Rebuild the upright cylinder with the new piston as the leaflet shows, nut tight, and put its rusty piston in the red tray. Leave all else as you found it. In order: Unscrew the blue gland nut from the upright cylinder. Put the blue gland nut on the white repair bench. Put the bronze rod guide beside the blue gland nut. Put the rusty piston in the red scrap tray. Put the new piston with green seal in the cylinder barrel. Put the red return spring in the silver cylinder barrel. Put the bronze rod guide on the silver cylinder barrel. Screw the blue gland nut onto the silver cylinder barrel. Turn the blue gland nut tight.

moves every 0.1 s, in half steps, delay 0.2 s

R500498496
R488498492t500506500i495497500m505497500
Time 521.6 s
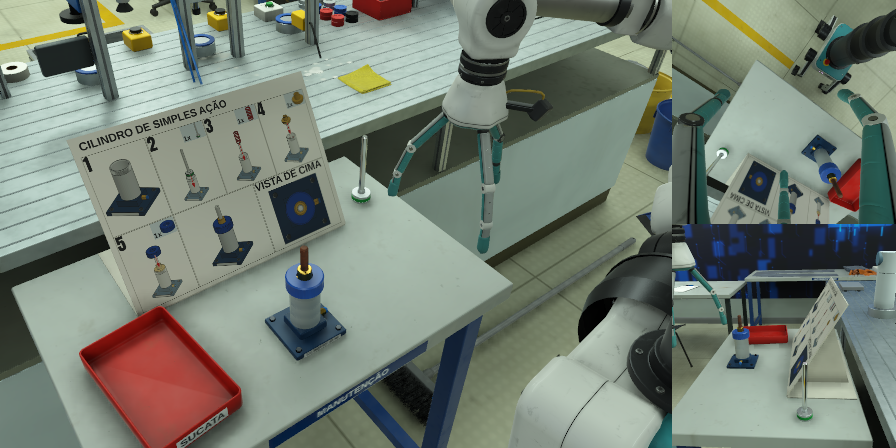C539 R548634424500600500427500432175t500404700i583548700m417548700e632575446

R468500488500498500500t500512500i490494500m510494500
R443500479500496500500t500512500i490494500m510494500
R423502473500494500500t500511500i491495500m509495500
R408502468500492500500t500511500i490495500m510495500
R402502466501492502500t500511500i490495500m509495500
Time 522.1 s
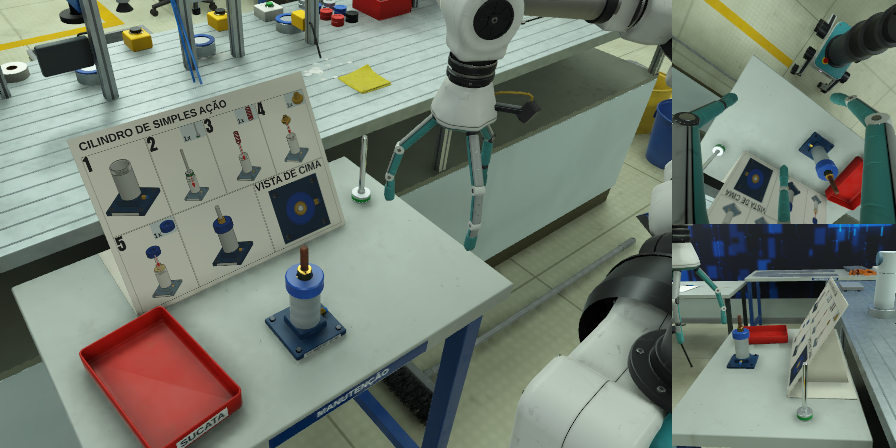C539 R543634422500600500428500431154t500417700i572542700m428542700e628573447

R400504465501492502500t500511500i491495500m509495500e402470501
R400504465501490502500t500511500i491494500m509494500e403472497
R400504465501490502500t500511500i491494500m509494500
R400504465501490502500t500511500i490494500m510494500
R400502465501492502500t500511500i490495500m510495500
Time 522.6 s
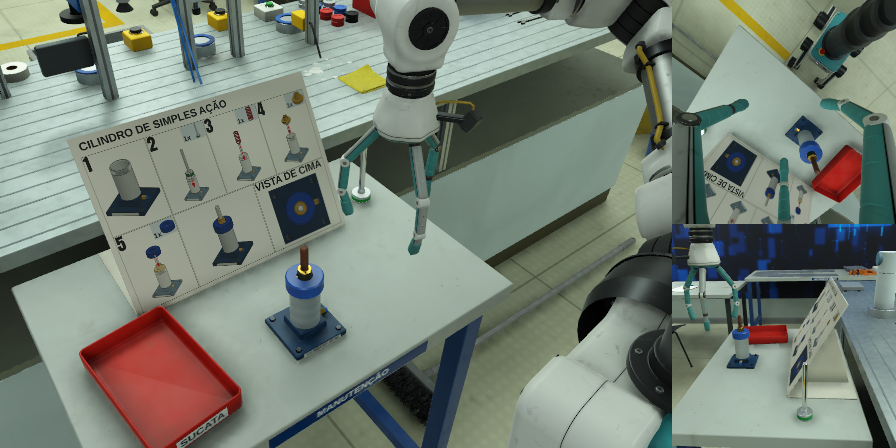C539 R523635416501600500432500427119t500435700i558533700m442533700e607566448

R400502465500492500500t500511500i490494500m510495500
R400506465500492500500t500511500i490494500m510494500
R402510466501490502500t500506499i493496499
R415522470501490502500t500521496i474485495m527484495
R432536475501492502500t500501500i498499500m502499500
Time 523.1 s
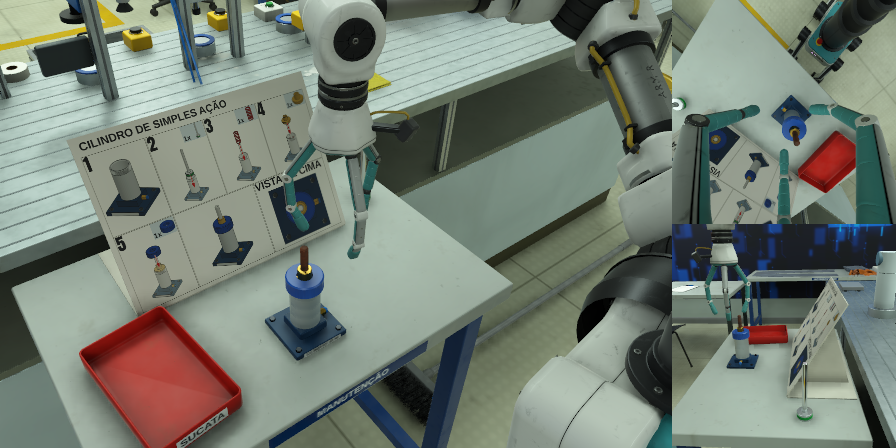C539 R503636409501600500437501423083t500453700i542524700m458524700e586563445

R453546483501494502500
R474550490499494503500i512507502
R489540494
hold
R498510496
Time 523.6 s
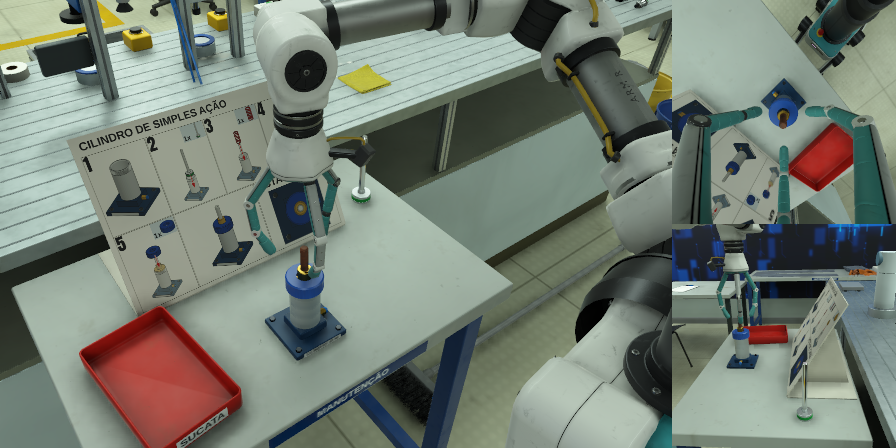C539 R491644406501600500441500419076t500455700i538522699m461522700e572566443

R500504496
hold
hold
hold
hold
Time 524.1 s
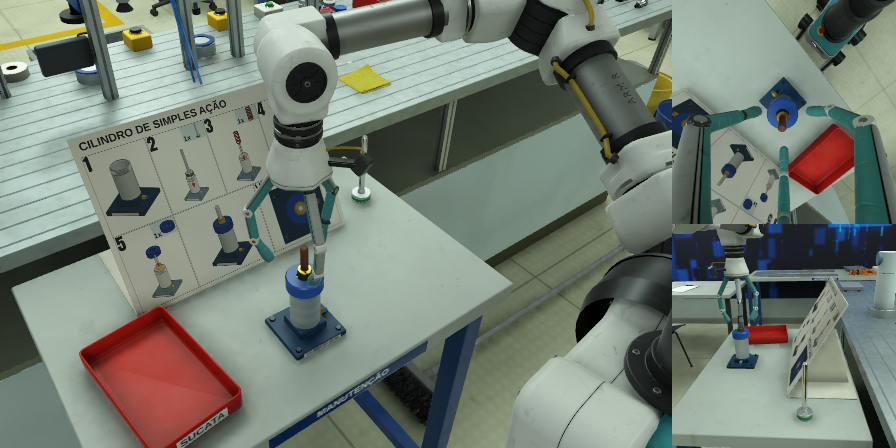C539 R491647406500600500441500419077t500455700i539522699m461522700e572567443

hold
hold
R500496496
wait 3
R506526498502498499500t500503500i497498500m503498500e504506505
R512552502t500505500i496498500m504498500
R512566502t500505500i496498500m504498500
R509560500t500505499i494496499m507496499
R504540498t500514497i482490496m518489496
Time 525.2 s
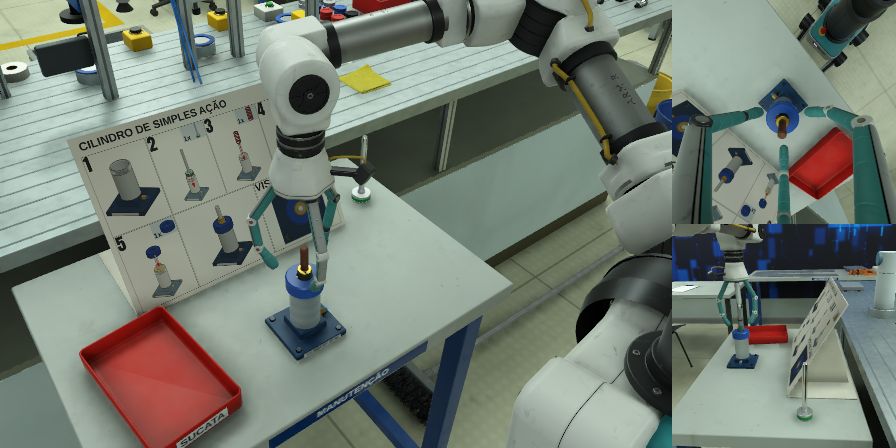C539 R492651406500600500442500419070t500459700i536521699m464521700e572568444

Rt500500501i500500501m500500499
Rt500496501m496502500
Rt500505500i493496500m507496500
Rt500526493i468482490m531482491
R500498496t500542486i450471477m550471479
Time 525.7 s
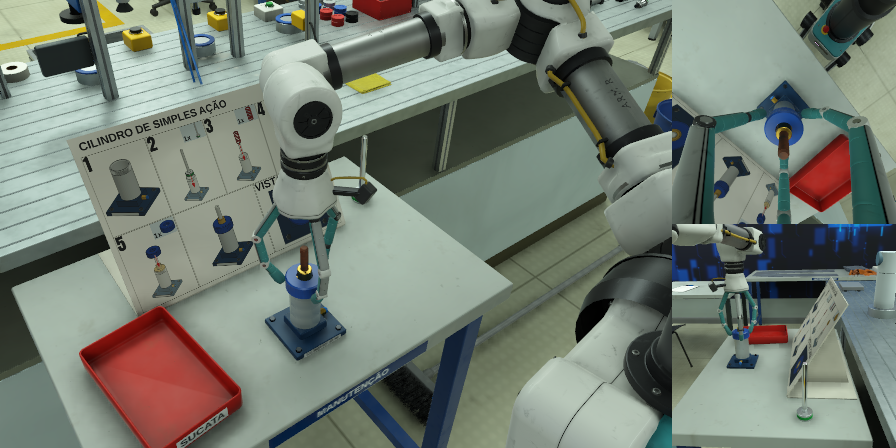C539 R493658406500600500442500419063t500462700i533519700m467519699e571571445

Rt500542483i447470472m555468472
Rt500541485
Ri448470473
hold
hold
R498496496500454500500
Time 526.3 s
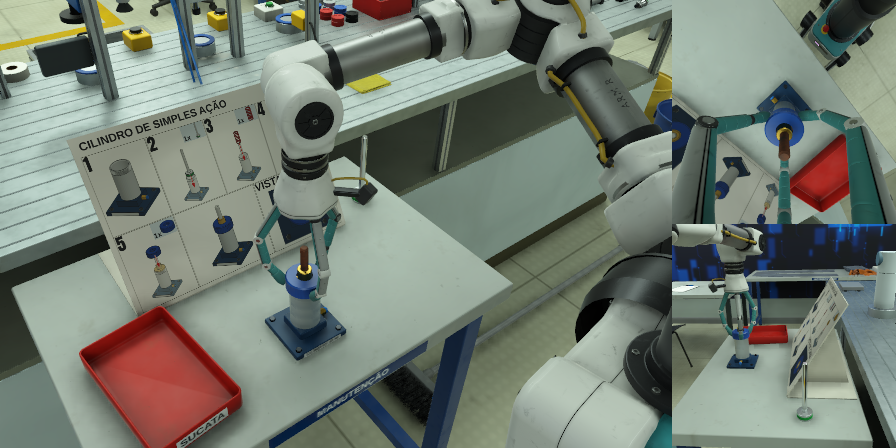C539 R493658406500600500442500419050t500470697i526516698m471518699e572572445

R499496498500408500500
R497496499500372500500
R497496499502358499500e495528509
R497496499502352499500
R495496498502352499500
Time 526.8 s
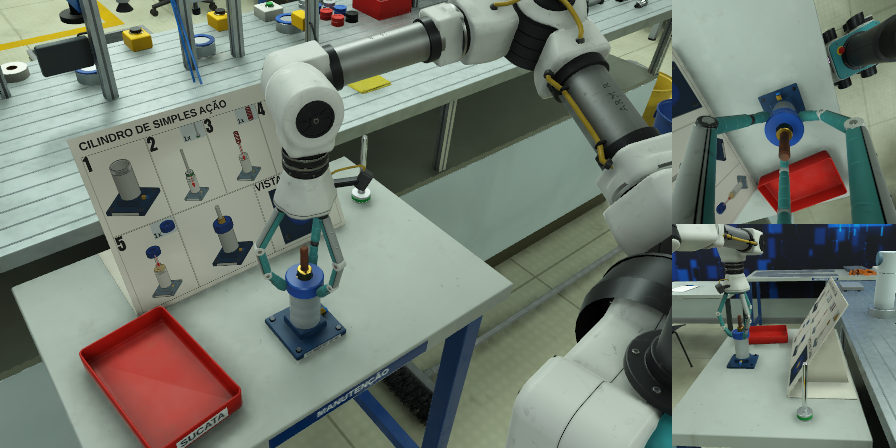C539 R493658406500600500486500401050t500470697i526516698m471518699e572574446

R495496498502352499500
R495496498502352499500
R497494497502352499500e494524507
R496496495500350500500
R496494495500350500500
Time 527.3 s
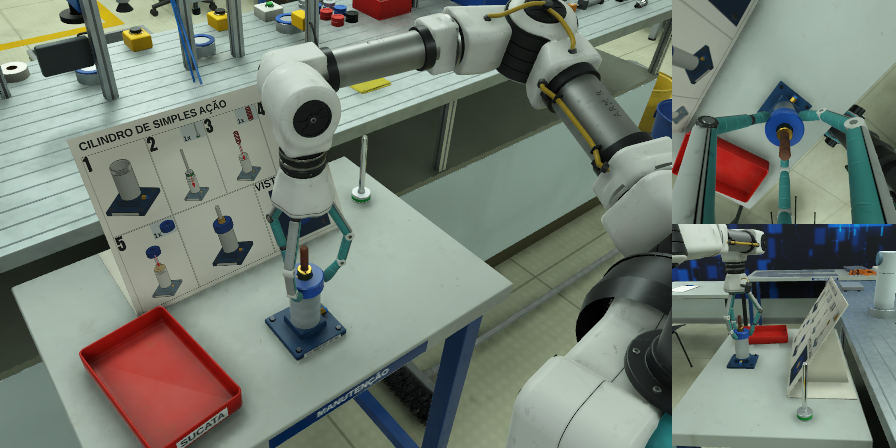C539 R492658407500600500578500437050t500471697i526516699m471518699e570580448

R496494495500350500500e498520505
R498494494500352500500
R497494493500352500500
R497494493500352500500
R499494494501352502500
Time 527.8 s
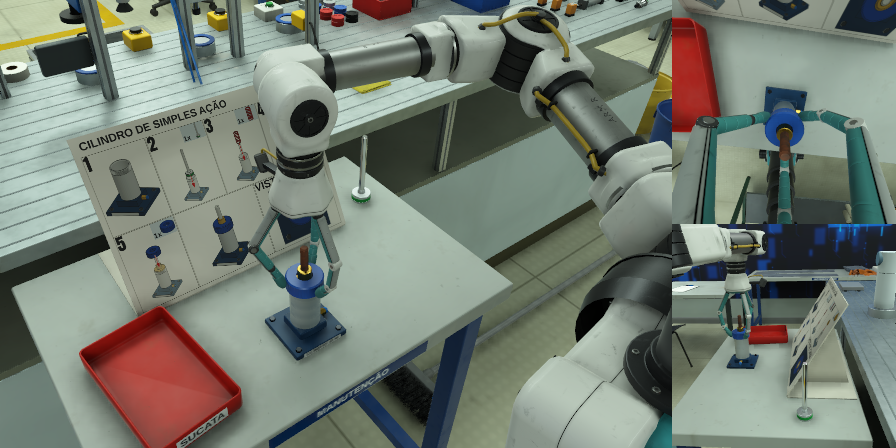C539 R492658406501600500594499535050t500471697i526516699m471518699e569585449

R499494494501350502500e502520506
R499494494500350500500
R499494494500350500500
R501494493500352500500e502516504
R502494495500352500500
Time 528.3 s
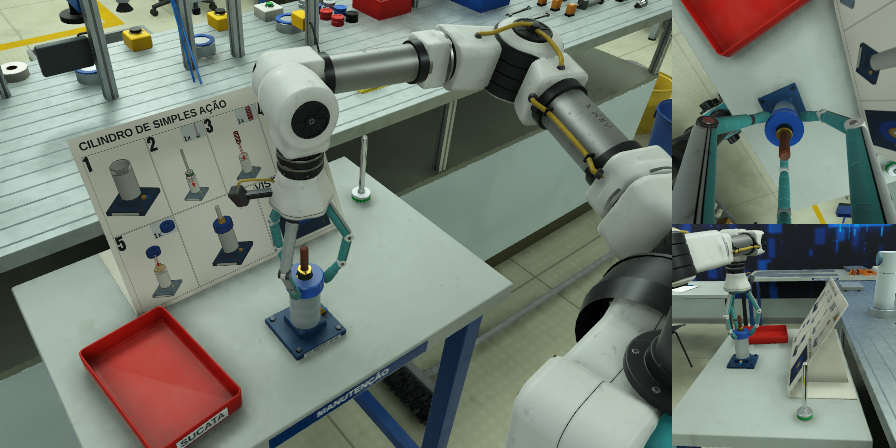C539 R492658406501600500518499598050t500471697i526516699m470517699e568589450

R502494495500352500500
R502494495500352500500
R503494497500350500500e503512503
R503494497499350498500t500539486m556468472
R503494497499358498500
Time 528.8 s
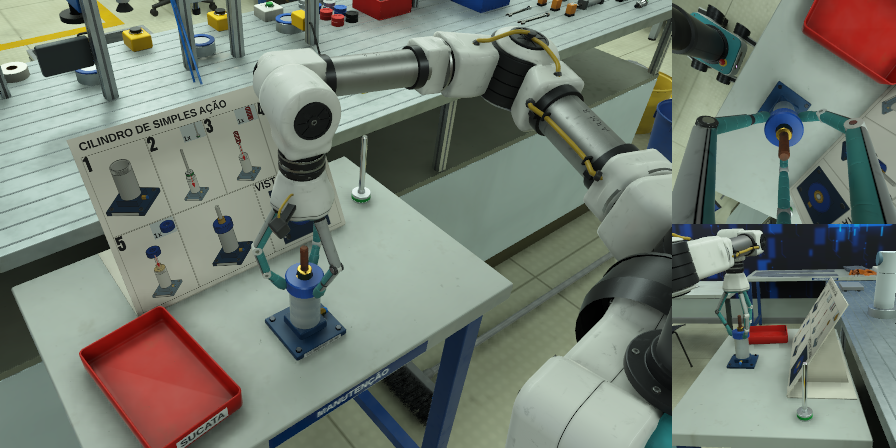C539 R492658405500600501425500566050t500470697i525516698m470517699e568592450

R501494497499398498500
R501494497500442500500
hold
hold
hold
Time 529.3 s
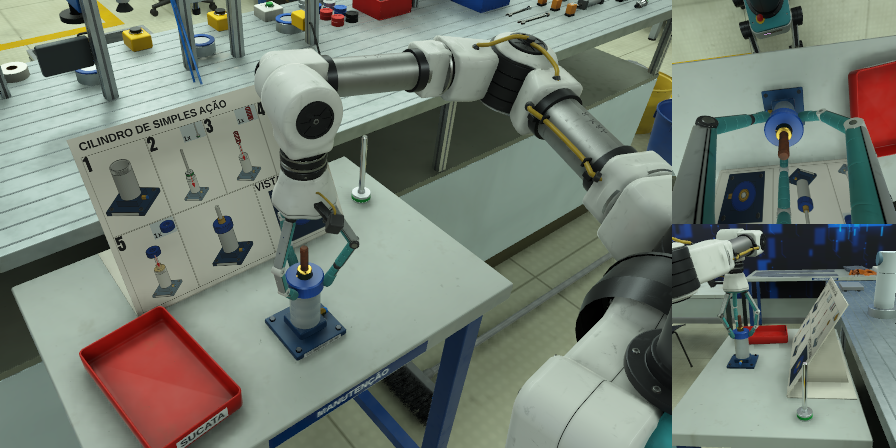C539 R493658406500600501400500498050t500470697i526516699m470517699e568595451

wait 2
Rt500521494i473484490m531483490
R498494496500502500500t500499500i500500501m500500501
Ri501500500m499500500
R498494496500510500500t500499500i501501500m499501500
R501496497500548500500t500499499i501501499m499501499
R501498497500592500500t500499500i502501500m499501500
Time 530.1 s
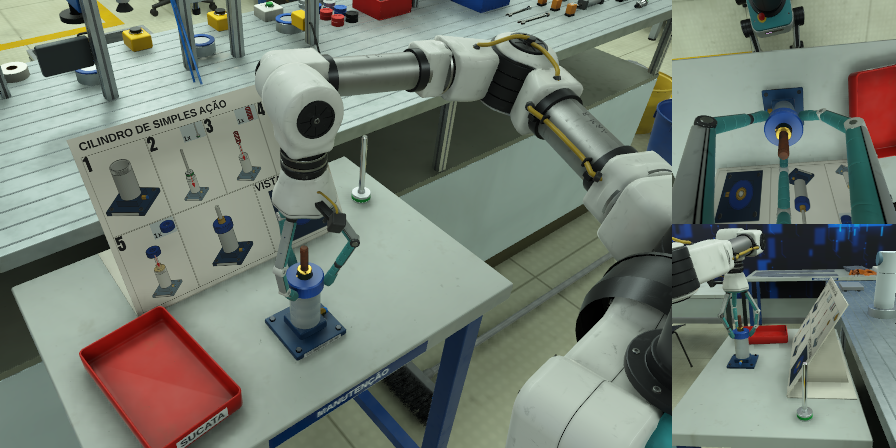C539 R493657406500600500400500496054t500467698i527516699m468518700e568595451

R501500497500624500500t500498500i502501500m498501500e504486498
R499500498500640500500t500499500m499500500
R499498498500644500500t500498501i503502500
R499498498500646500500t500498501
R501498497500646500500i503501500
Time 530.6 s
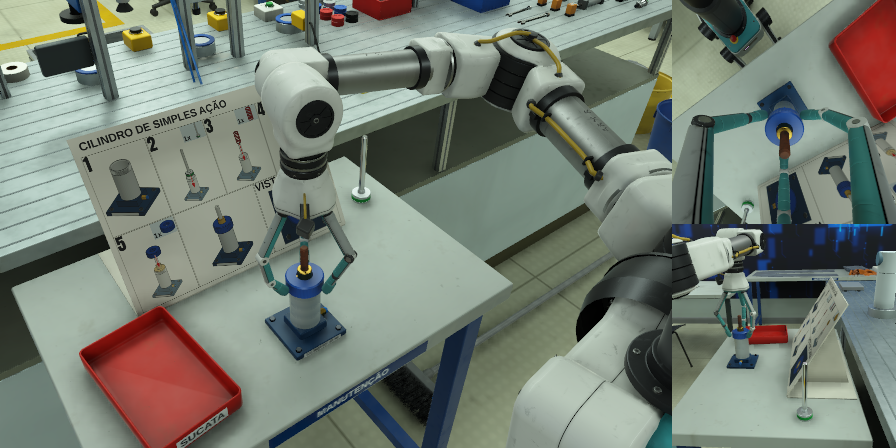C539 R493657405500600501415500553059t500465698i530518699m467519699e568593450

R499498498500648500500t500498501e506484499
R501498497501648502500
R501498497501648502500i501500501
R501498497501648502500
R499498498500648500500e503482497
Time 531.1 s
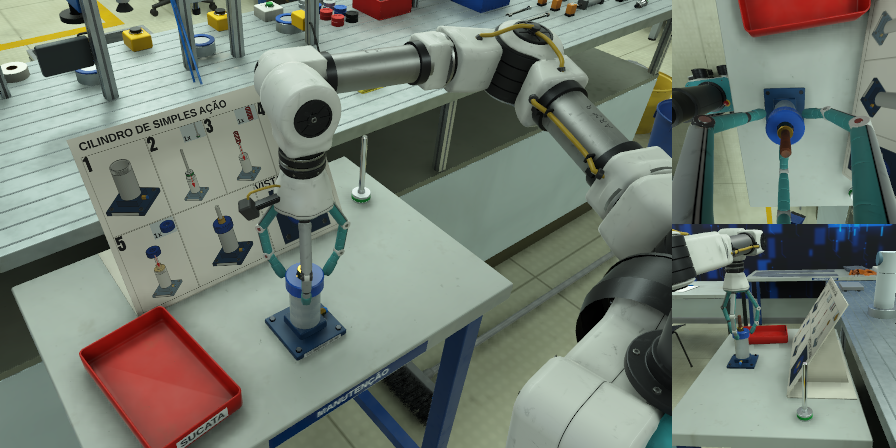C539 R493657406500600500501500600063t500462699i533519699m467519699e569589450

R499498498500648500500
R499498498500646500500
R499498498500646500500
R499498498500646500500e505478496
R499498498500648500500
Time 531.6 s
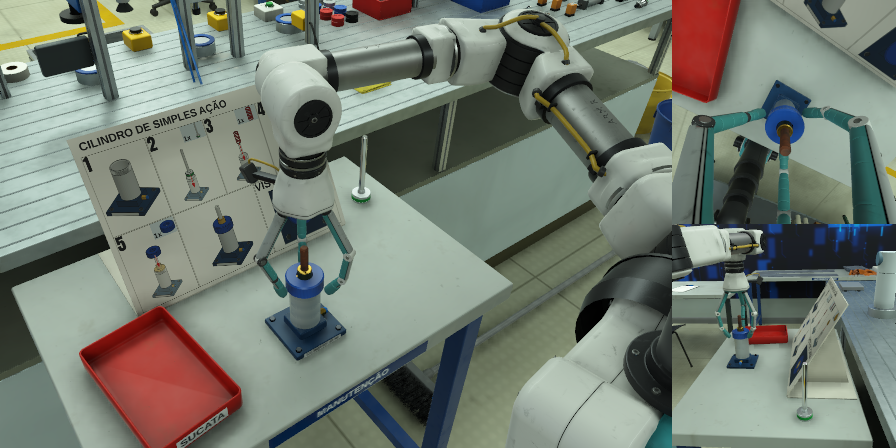C539 R493658406500600500586500551064t500462699i534519700m467519699e569586449

R500498496501648502500
R501498497502648499500
R499498498502648499500e505478496
R499498498500648500500
R499498498501648502500e505472491
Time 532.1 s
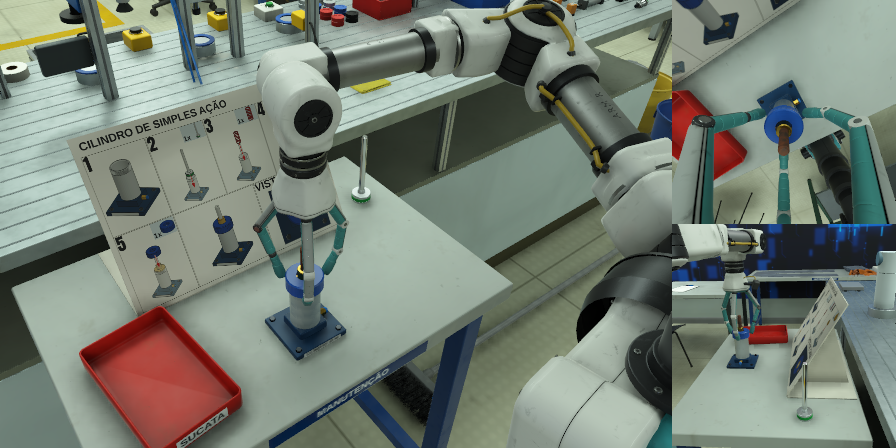C539 R493658406500600500588500453064t500462699i534519700m467519699e570581448

R501500497500646500500
R499498498500646500500
R498498496500648500500
R499496498500640500500t500503500i497499499m502499500e507470491
R501498497500604500500t500505500i495498499m504498500
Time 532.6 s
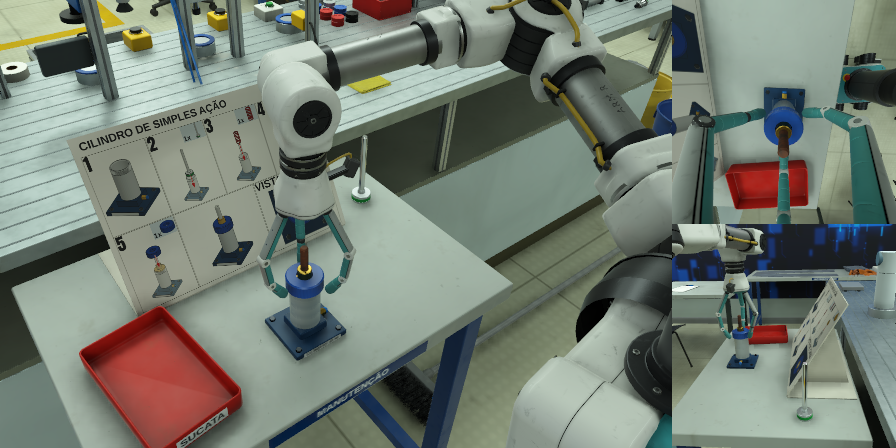C539 R493658406500600500506500400064t500462699i534519700m467519699e571576447

R501498497500560500500i495498500
R501498497500528500500t500505500i496498500m504498500
R498498496500504500500t500505500i496498500m504498500
R498498496500460500500t500501500i500499500m500500501
R498498496500412500500t500516496i479488494m520488495
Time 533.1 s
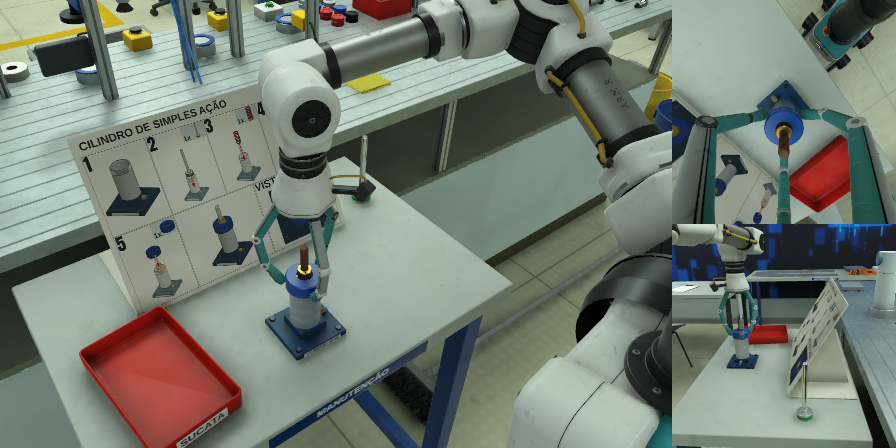C539 R493658406500600500444500417056t500466699i529517699m470517699e571571445

R499498498500376500500t500533489i459476484m541477484
R499498498500360500500t500546482i446468472m555469472
R498496496500354500500m554470472
R500496496500352500500t500543483e500526509
R499496494502352499500m554470472
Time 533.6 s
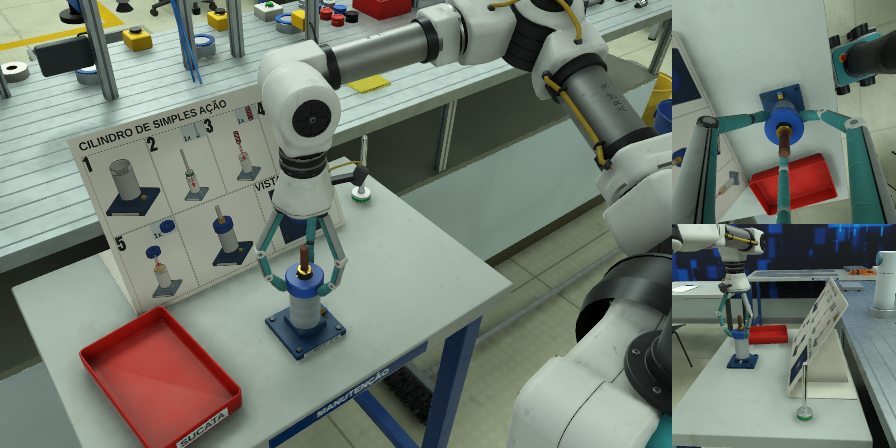C539 R493658406500600500496500400050t500469698i527517699m472516699e571576447

R501494493502350499500t500542484
R501494493500350500500
R502494495500350500500
R502494495500352500500e501526508
R502494495501352502500
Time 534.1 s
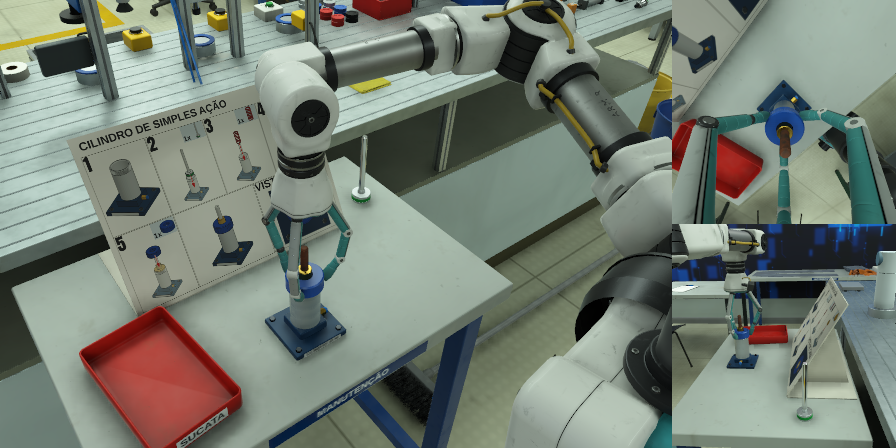C539 R492658406501600500584499445050t500470698i527517699m472516699e570581448

R503494497500350500500
R503494497500350500500e502518506
R503494497500350500500
R503494497500352500500
R501494497500352500500i446468472m555470471
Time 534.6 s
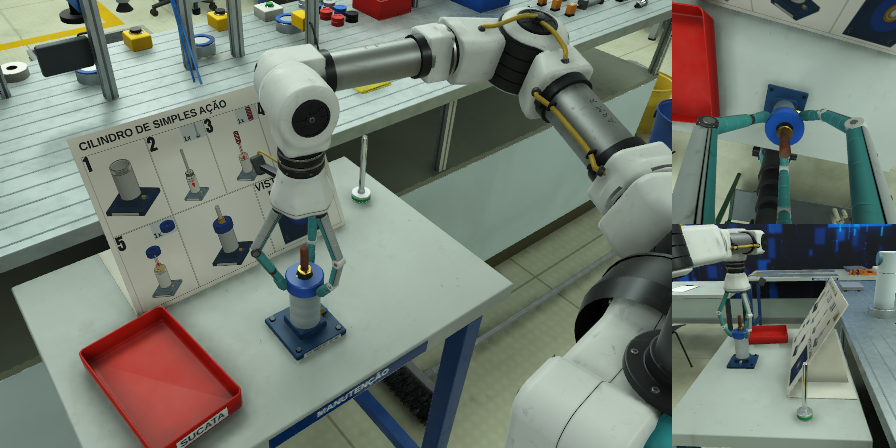C539 R492658406501600500590499544050t500470698i527517699m472516699e569586449

R502494499500352500500
R502494499500350500500e502520506
R502494499500350500500
R500494500500352500500
R500494500499352498500e502516504
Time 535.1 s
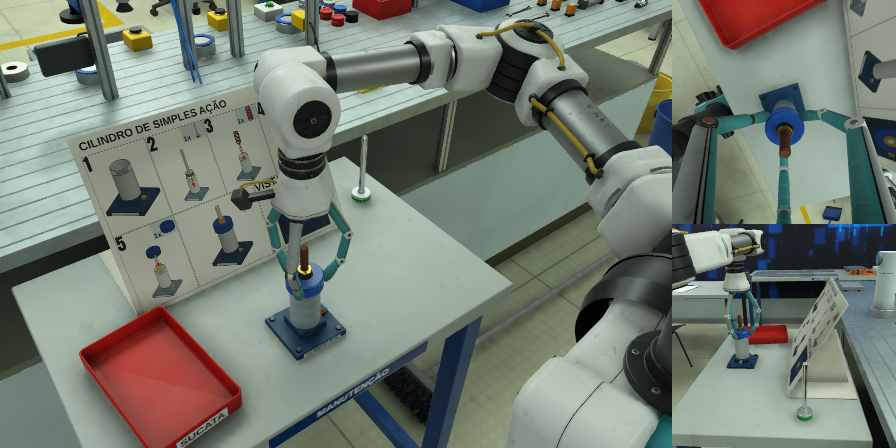C539 R492658406500600501508499600050t500470698i527517699m472516699e569590450

R500494500499352498500
R499494498499352498500
R499494498500350500500
R497494499500358500500e498510501
R497494499500396500500
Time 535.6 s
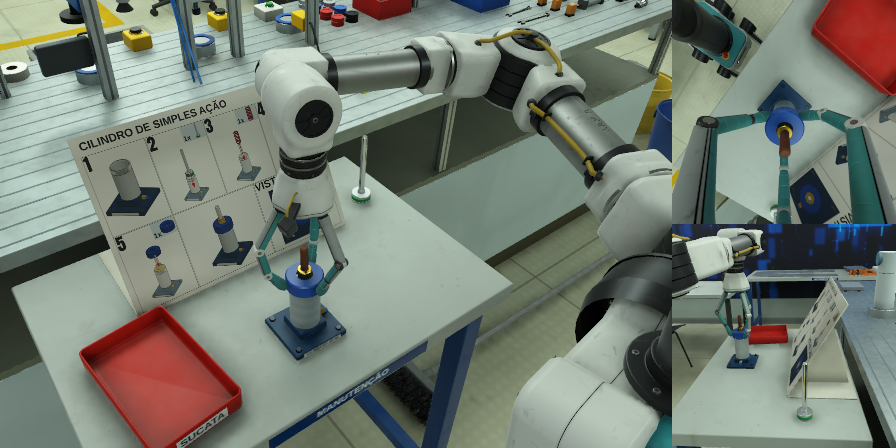C539 R493658406500600500419500558050t500470698i527517699m472516699e569593451

hold
hold
Rt500541485m555471471
hold
hold
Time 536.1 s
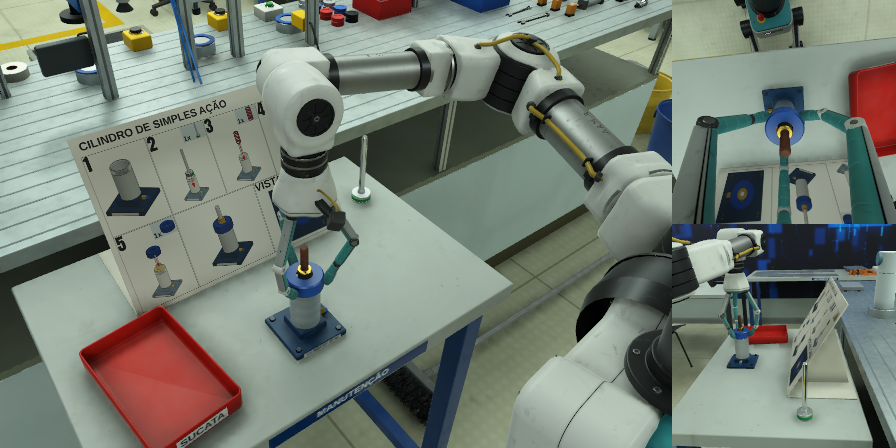C539 R493658406500600500400500497050t500470698i528516699m472516699e569595451

Rt500522494i470483490m530484490
R498494496502502499500t500501500i499500500m500500501
R498494496502504499500t500499500i500501500m499500500
R498494496502512499500t500499500i501501500m499501500
R498496496500548500500t500499500i501501500m499501500
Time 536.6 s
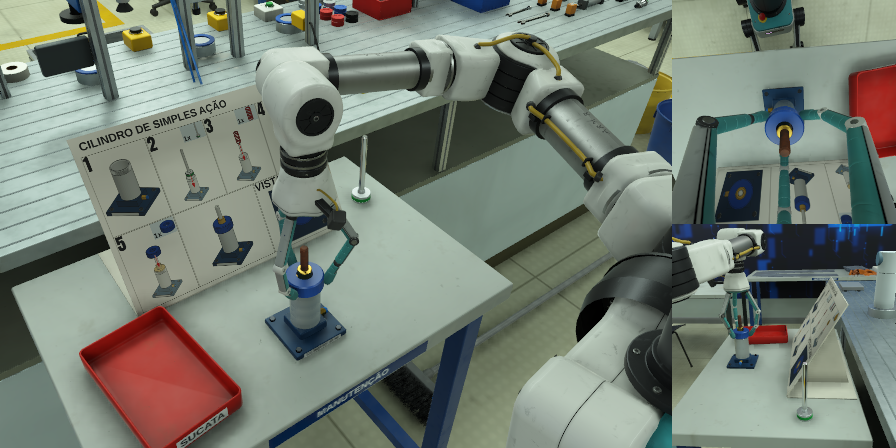C539 R493657406500600500400500496053t500468699i529517699m472517700e568595451

R498498496500592500500t500499500i501501500m498501500
R498498496500624500500t500498500i502502500m497501500
R500498496500640500500
R501498497500644500500e509484500
R501498497500646500500i501500500
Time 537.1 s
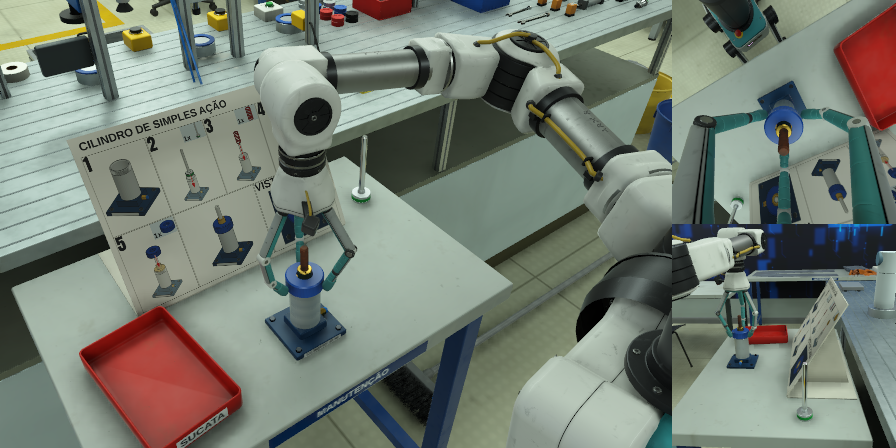C539 R492657406500600500410500544060t500465699i531519699m468519700e568594451

R501498497501646502500t500499500m499500500
R501498497501648502500t500498501i501500500
R501498497500648500500
R501498497500648500500e503482497
R499498498500648500500t500499500
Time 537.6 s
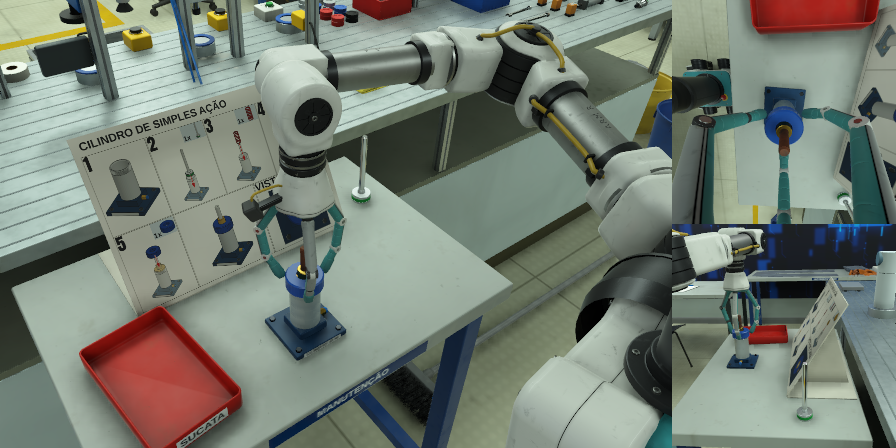C539 R492657406500600500490500600062t500463699i533519699m467519700e569590450

R498498496500648500500
R500498496500648500500
R501498497500646500500e506482498
R501498497502646499500
R499498498503648501500
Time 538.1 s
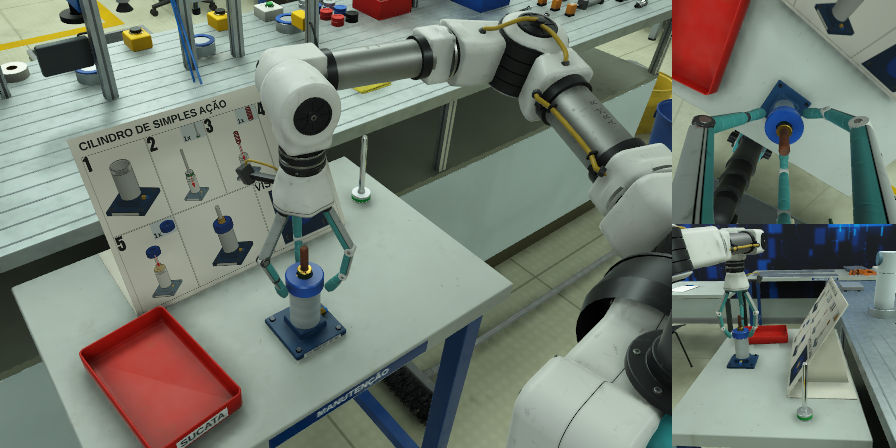C539 R492657406500600500580500560064t500461700i533519699m467519700e569587450

R498498496503648501500e507476495
R500498496501648502500
R500498496500648500500
R501500497500648500500e507476495
R499500498500648500500
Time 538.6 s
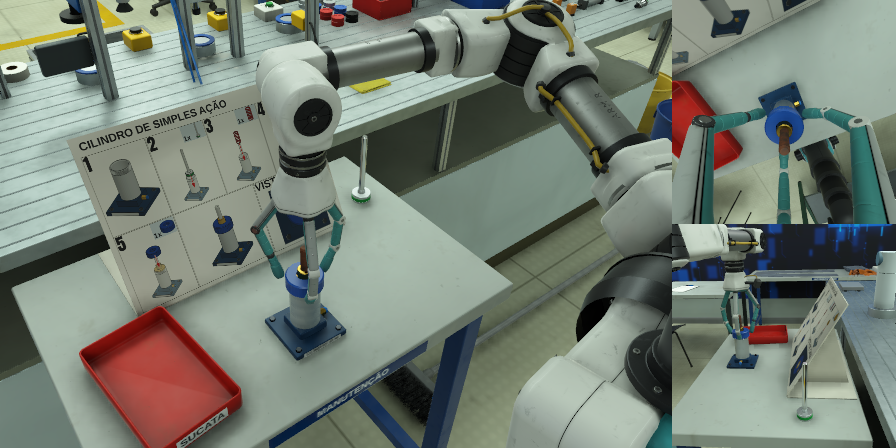C539 R493657406500600501593500463064t500461699i533519699m467519700e570582449

R499498498500646500500
R500498496500646500500
R499498498500646500500
R501498497500648500500e507470491
R498498496501640502500t500503500i498499500m503499500
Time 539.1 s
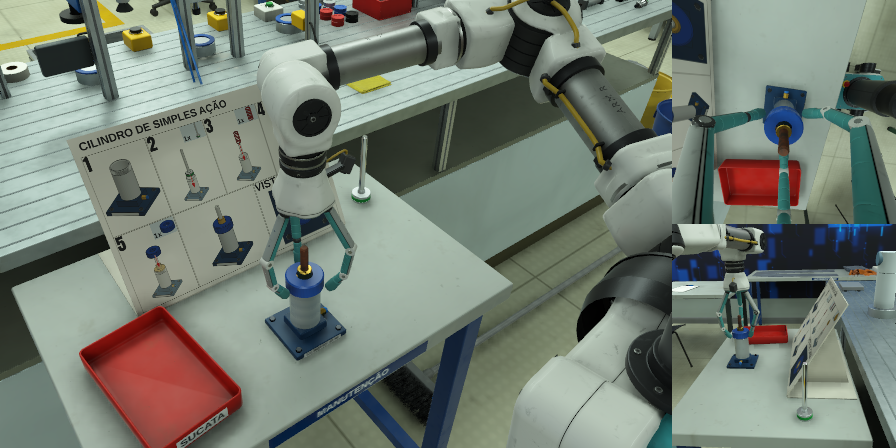C539 R493657406500600500516500401064t500461699i533519699m467519700e571577447

R500498496500604500500t500505500i496497500m505498500
R499498498500560500500t500505500m505497500
R499498498500528500500t500505500i496497500m504497500
R501498497500504500500t500499500i496498500m500499500
R500496496500460500500t500508498i490495498m510494497
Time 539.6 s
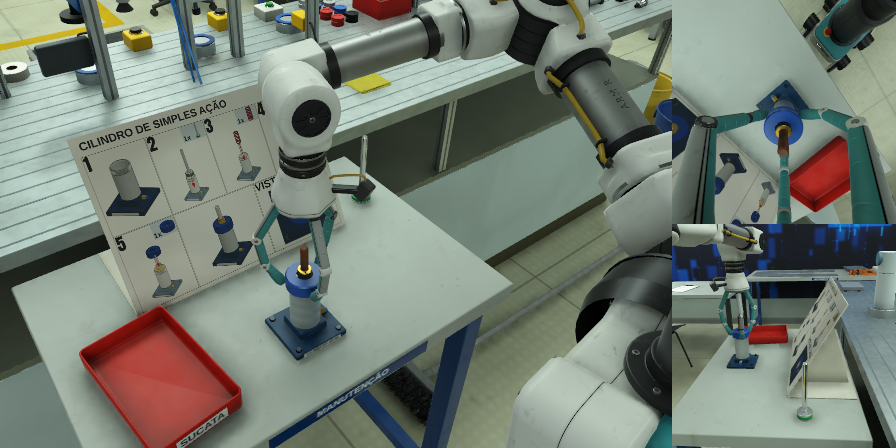C539 R492658406500600500445500417056t500465700i530517699m471517700e571572445

R501496497500412500500t500525493i469483490m531481489
R499498498500376500500t500542485i453472477m550472476
R499496498500360500500t500546482i448469472m556469471
R498496496500354500500t500544483i448468472m555468471e498528510
R498496496502352499500m554467471
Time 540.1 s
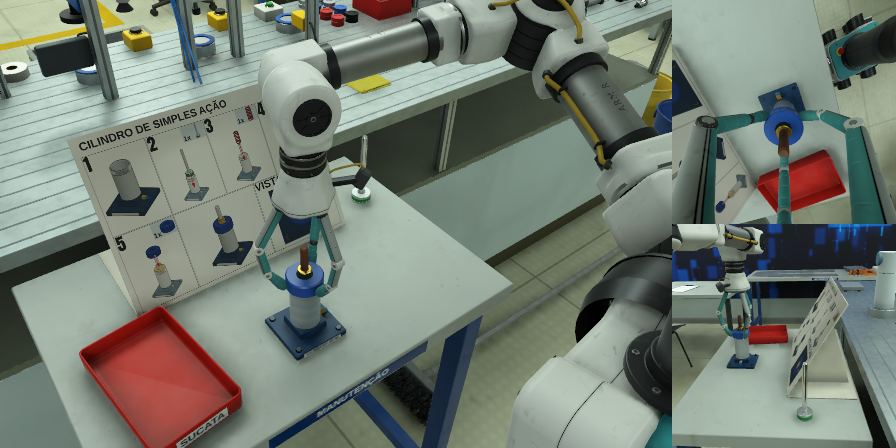C539 R493658406500600500486500401050t500469698i527516699m473517699e571574446

R499494494502352499500m554466471
R500494496502352499500
R500494496500350500500
R500494496500350500500e499524507
R500494496500350500500
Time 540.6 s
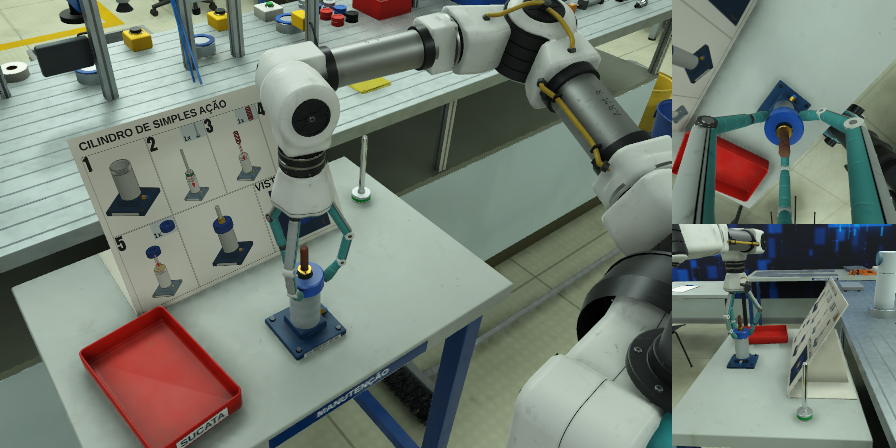C539 R493658406501600500578500437050t500469698i527516699m473517699e570580448

R500494496500352500500
R500494496500352500500
R502494495500352500500e502518506
R502494495500350500500
R502494495500350500500
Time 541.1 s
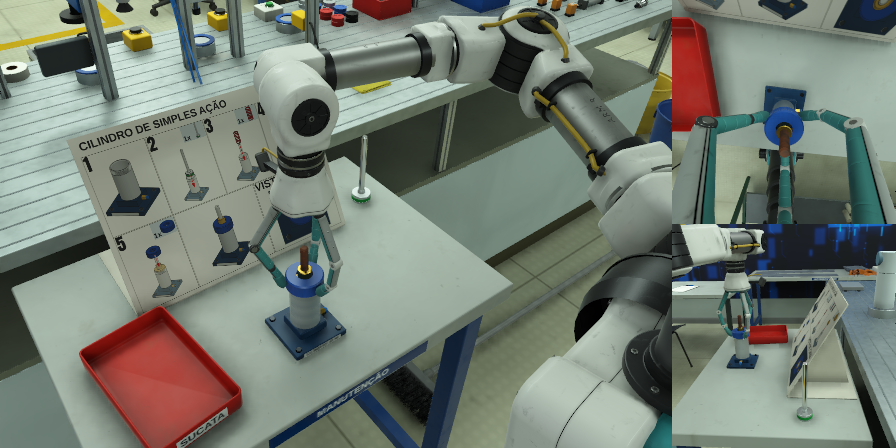C539 R492657406501600500594499534050t500469698i527516699m473517699e569585449

R501494497498350501500
R501494497498352501500t500542484m553465471
R501494497500352500500e502520506
R501494497500352500500
R501494497500352500500
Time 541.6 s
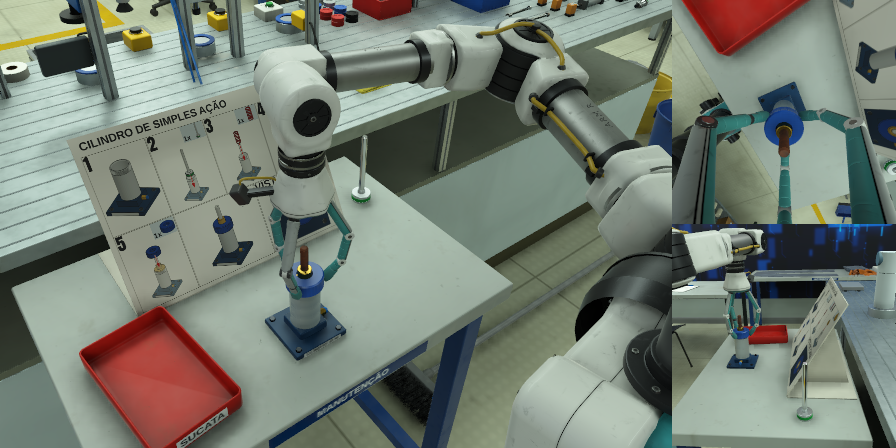C539 R492657406500600500518500598050t500469698i526516699m473517699e569589450

R501494497499352498500e502516504
R501494497499350498500
R501494497499350498500
R501494497499350498500
R501494497500360500500e501512502
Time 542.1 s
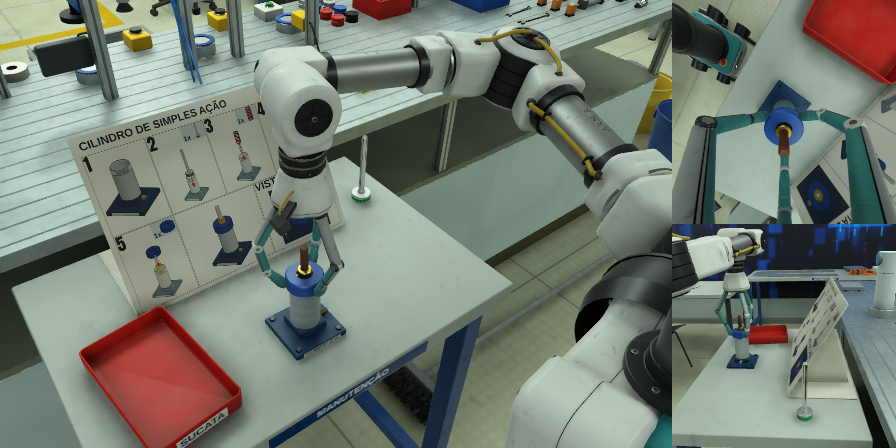C539 R492657406500600500425500566050t500469698i526516699m473517699e568592450

R501494497500398500500
R499494498500442500500
R499494498
hold
hold
